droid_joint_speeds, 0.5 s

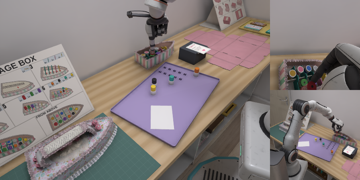R joints 19 23 97 -59 49 66, 646 -309 133, -1 -4 -100, 36 -93 3, 11, tips 21 43 177, 22 86 178, 9 64 89, -14 60 80, -31 59 73. Torso joints 485. Base. Camera 327 534 570, 36 -68 -64, -90 -42 -5

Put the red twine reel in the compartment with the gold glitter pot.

[0.02, 0.15, -0.14, 0.06, -0.14, -0.10, 1.00, 0.000, 0.000, 0.000, 0.000, 0.000, 0.000, 0.000, 0.000, 0.000, 0.000, 0.000, 0.000, 0.000, 0.000, 0.000, 0.000, 0.000, 0.000, 0.000]
